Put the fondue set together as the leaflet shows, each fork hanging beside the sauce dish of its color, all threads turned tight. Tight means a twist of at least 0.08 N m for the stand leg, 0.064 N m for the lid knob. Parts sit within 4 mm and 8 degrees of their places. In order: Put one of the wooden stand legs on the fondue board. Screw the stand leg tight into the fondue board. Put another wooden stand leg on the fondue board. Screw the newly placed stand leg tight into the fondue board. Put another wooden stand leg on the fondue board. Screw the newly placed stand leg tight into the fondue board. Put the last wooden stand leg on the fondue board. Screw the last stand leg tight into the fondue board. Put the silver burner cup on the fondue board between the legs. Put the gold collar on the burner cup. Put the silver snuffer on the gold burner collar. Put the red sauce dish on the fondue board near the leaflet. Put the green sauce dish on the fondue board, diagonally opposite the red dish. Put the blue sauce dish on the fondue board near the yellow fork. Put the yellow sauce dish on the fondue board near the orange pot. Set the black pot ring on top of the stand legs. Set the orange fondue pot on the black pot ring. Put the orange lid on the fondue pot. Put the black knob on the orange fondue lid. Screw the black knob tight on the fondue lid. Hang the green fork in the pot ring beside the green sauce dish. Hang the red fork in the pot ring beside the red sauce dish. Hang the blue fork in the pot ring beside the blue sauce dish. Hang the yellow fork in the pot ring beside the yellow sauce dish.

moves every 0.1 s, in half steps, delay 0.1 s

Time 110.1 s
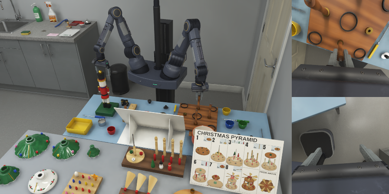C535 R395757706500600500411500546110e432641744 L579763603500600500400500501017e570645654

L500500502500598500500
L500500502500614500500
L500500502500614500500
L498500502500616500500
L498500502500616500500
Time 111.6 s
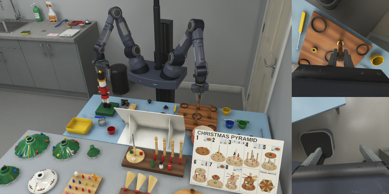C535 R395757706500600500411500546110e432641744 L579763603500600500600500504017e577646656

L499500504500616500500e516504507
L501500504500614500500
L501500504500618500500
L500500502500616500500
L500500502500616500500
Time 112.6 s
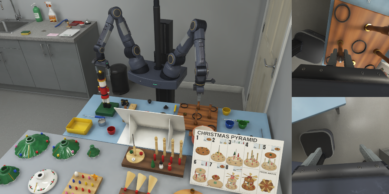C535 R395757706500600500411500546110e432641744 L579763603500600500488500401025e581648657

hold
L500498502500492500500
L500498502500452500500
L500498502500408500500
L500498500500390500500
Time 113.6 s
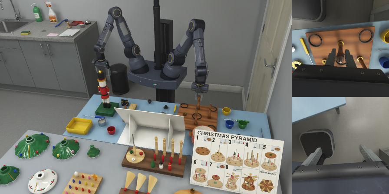C535 R395757706500600500411500546110e432641744 L579763603500600500590500456026e578647656

L500498500500384500500
L500500502500386500500
L500500502498386500500
L500498502500384500500
L500498502500382500500
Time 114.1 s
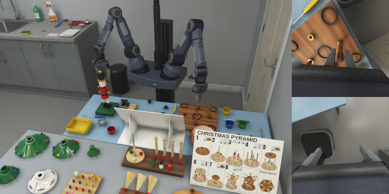C535 R395757706500600500411500546110e432641744 L579763603500600500573500568026e576646656

L500500502500384500500e498500500
L498500502500384500500
L500498502500382500500
L500498500500386500500
L500498502500382500500
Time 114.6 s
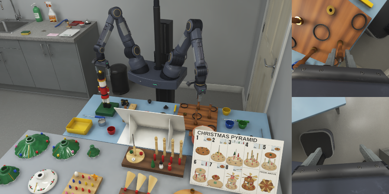C535 R395757706500600500411500546110e432641744 L579763603500600500473500596026e574646655

L500498502498384500500
L500498502498382500500
L500500502500384500500
L500500502500394500474
L500498500500434500500
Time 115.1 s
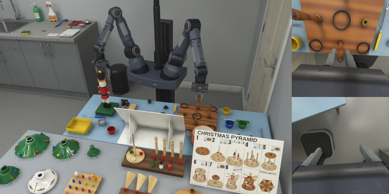C535 R395757706500600500411500546110e432641744 L579763603500600500402500520026e571645654

L500498502500478500500
L500500502500496500500
hold
hold
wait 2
L500500502500548500500
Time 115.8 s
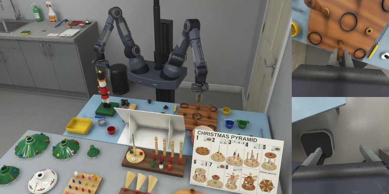C535 R395757706500600500411500546110e432641744 L579763603500600500400500501017e570645654

L500500502500598500500
L500500502500616500500
L500500502500616500500
L500500502500616500500
L500500502500614500500
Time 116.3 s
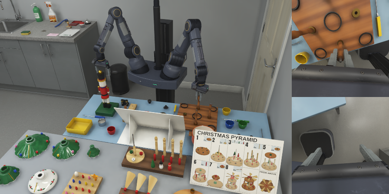C535 R395757706500600500411500546110e432641744 L579763603500600500431500573017e572645654

L500500502500614500500
L500500502500616500500
L500500502500616500500
L500500502500616500500
L500500502500618500500
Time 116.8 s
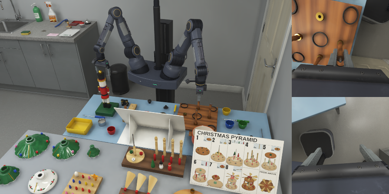C535 R395757706500600500411500546110e432641744 L579763603500600500531500595017e574646655

L500500502500614500500
L500500502500614500500e515504505
L500500502500616500500
L500500502500614500500
L498500502500616500500
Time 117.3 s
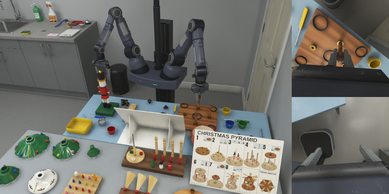C535 R395757706500600500411500546110e432641744 L579763603500600500599500514017e578647656

L498500502500614500500
L500500502500614500500
L500500502500614500500
L500500502500618500500
L500500502500616500500
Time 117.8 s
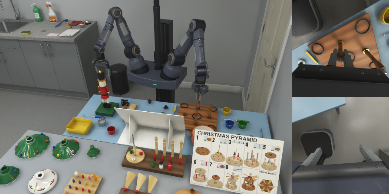C535 R395757706500600500411500546110e432641744 L579763603500600500567500426017e579647657

L500500502500606500510
L498500502500568500509
L498500502500522500500
hold
L502498502500492500500
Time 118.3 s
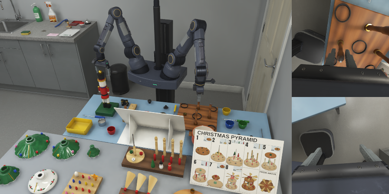C535 R395757706500600500411500546110e432641744 L579763603500600500488500401027e581648657

L502498502500452500500
L500498500498408500500
L500500500498386500500
L500500502500382500500
L500500502500382500500
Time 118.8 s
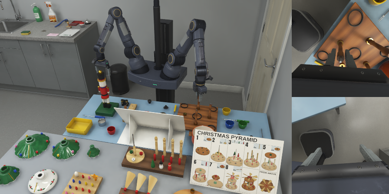C535 R395757706500600500411500546110e432641744 L579763603500600500544500410026e579647657

L500498502500384500500
L500498502500384502500
L500498500500386500500
L500500500500384500500e500498498
L500500502500386500500
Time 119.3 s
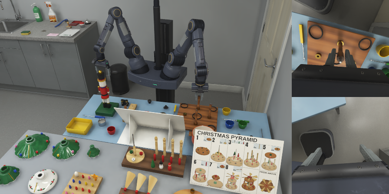C535 R395757706500600500411500546110e432641744 L579763603500600500599500488026e577647656

L501498504500382500500
L500498502498382500500
L500498500498382500500
L500500502500386500500
L500500502500384500500
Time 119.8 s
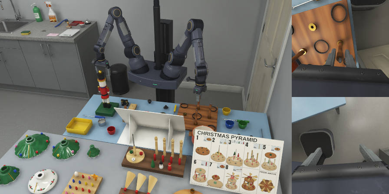C535 R395757706500600500411500546110e432641744 L579763603500600500547500588026e575646655

L500498502500384500500
L500498502500386502500
L500498502500384500500
L500500502500384500500
L500500502498384500500
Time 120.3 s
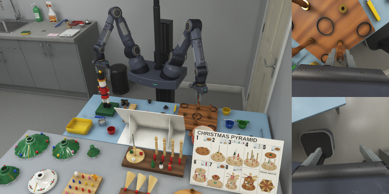C535 R395757706500600500411500546110e432641744 L579763603500600500453500588026e572646654

L500498502500384500500
L500498500500392500474e493500497
L500500500500432500500
hold
L500498502
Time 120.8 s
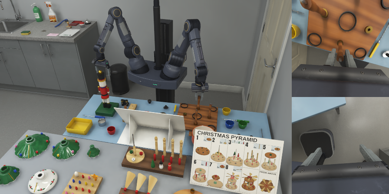C535 R395757706500600500411500546110e432641744 L579763603500600500400500502026e570645653

hold
L500498502500500500500
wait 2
L500498502500548500500
L500498502500598500500
L500498502500614500500
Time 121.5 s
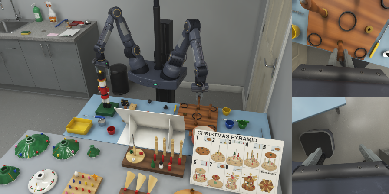C535 R395757706500600500411500546110e432641744 L579763603500600500401500516017e570645654

L500498502500614500500
L500498502500614500500
L500498502498618500500
L500498502498616500500
L498498502500614500500
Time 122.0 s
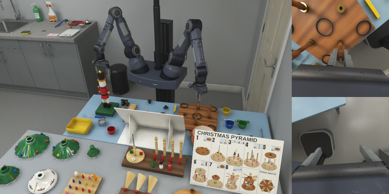C535 R395757706500600500411500546110e432641744 L579763603500600500468500595017e573646655

L498498502500618500500
L500498502500616500500
L500498502500614500500
L500498502500616500500
L498498502500616500500
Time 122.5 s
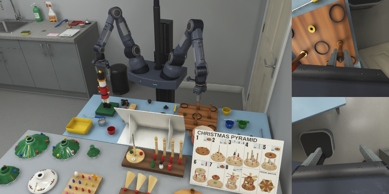C535 R395757706500600500411500546110e432641744 L579764603500600500569500572017e576646655

L498498502500616500500
L500498502500616500500
L500498502500616500500
L500498502500616500500
L500498502500618500500e515504505
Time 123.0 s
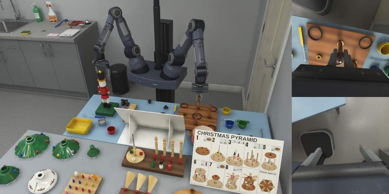C535 R395757706500600500411500546110e432641744 L579764603500600500596500472017e578647656

L500498502500616500500
L500498502500614500500
L498498502500614500500
L500498502500608500510
L500498502500568500509
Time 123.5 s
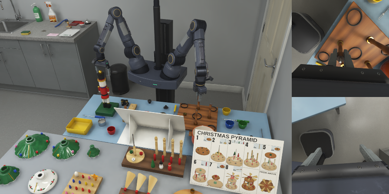C535 R395757706500600500411500546110e432641744 L579764603500600500518500402017e581648657

L500498502500526500500
hold
hold
hold
hold
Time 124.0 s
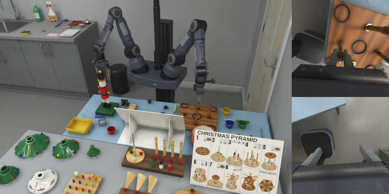C535 R395757706500600500411500546110e432641744 L579764603500600500488500401024e581648657

hold
L500500502500492500500
L500500502500450500500
L500498502500406500500
L500498502500388500500
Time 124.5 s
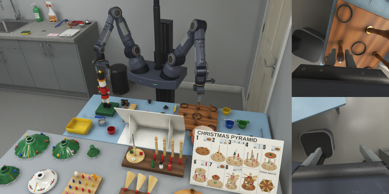C535 R395757706500600500411500546110e432641744 L579764603500600500495500400026e581648657

L500498502498386500500
L500498500498384500500
L498498500500386500500
L498500502500386502500
L500500502500386500500
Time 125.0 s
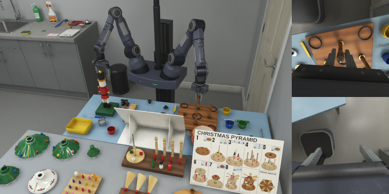C535 R395757706500600500411500546110e432641744 L579763603500600500590500457026e578647656

L500498502500386500500
L500498502500382500500
L500500502500382500500
L500500500500382500500e498500498
L500498500500386500500
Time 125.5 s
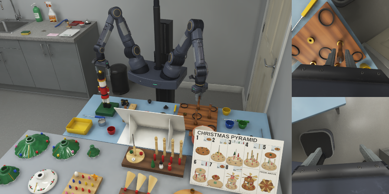C535 R395757706500600500411500546110e432641744 L579764603500600500586500551026e576646655

L502498502498384500500
L500498502498384500500
L500498502500386500500
L500500502500386500500
L500500502500386500500
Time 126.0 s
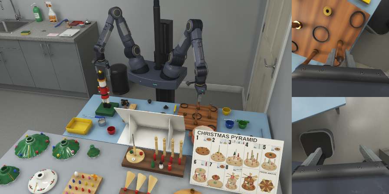C535 R395757706500600500411500546110e432641744 L579763603500600500483500599026e574646655

L500498502500384500500
L500498502498386500500
L500500502498384500500
L500500502500390500474
L500498500500434500500
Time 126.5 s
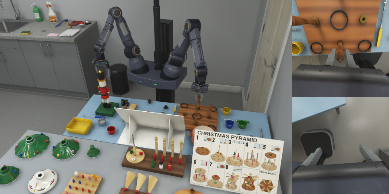C535 R395757706500600500411500546110e432641744 L579764603500600500409500541026e570645654

L500498500500476500500
hold
hold
hold
hold
